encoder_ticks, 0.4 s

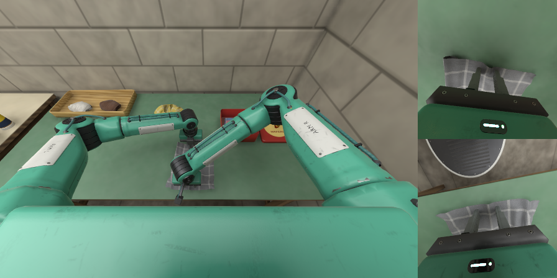R joints 81 -2 -119 110 68 -68 120, 329 89 14, 4 0 -100, 0 100 0, 37. L joints 67 28 -92 95 70 -80 -111, 539 89 14, -4 0 -100, 0 -100 0, 29. Torso joints 684. Base. Head 0 54. Camera 127 1 665, 58 0 -81, 0 -100 0
2971,2025,696,3304,2820,1273,3410,37,2807,2370,999,3134,2848,1139,790,29,684,0,0,2048,2049,2666

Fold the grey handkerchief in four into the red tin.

2969,2023,694,3302,2817,1273,3412,32,2805,2369,999,3127,2852,1140,785,32,683,0,0,2048,2050,2666
